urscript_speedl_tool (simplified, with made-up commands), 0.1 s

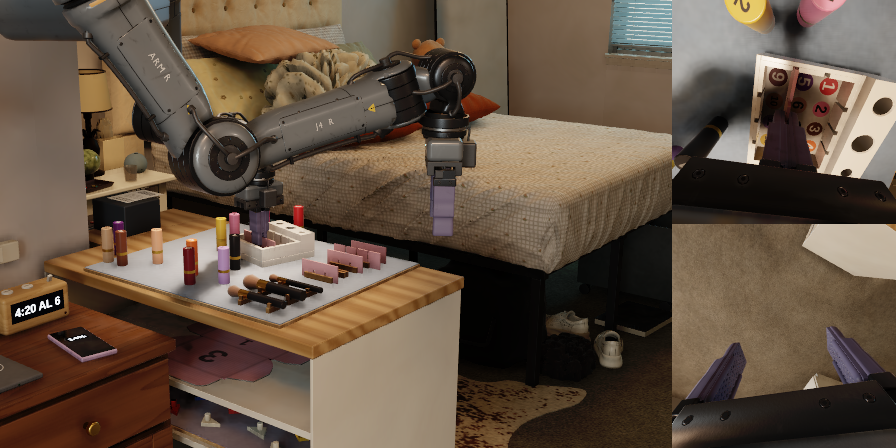R 155 382 1425, 0 100 0, 5 0 100, 94. L -162 607 2087, -1 100 0, 80 0 60, 2. Base. Camera 1460, 0 27 96, 100 0 0

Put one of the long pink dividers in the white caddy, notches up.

right: speedl(in_tool([0.000, 0.000, 0.000, 0.00, 0.00, 0.00]), a=5)
right: rq_move(0)
left: speedl(in_tool([0.000, 0.000, 0.000, 0.00, 0.00, 0.00]), a=5)
left: rq_move(217)
set_base([0.000, 0.000, 0.00])
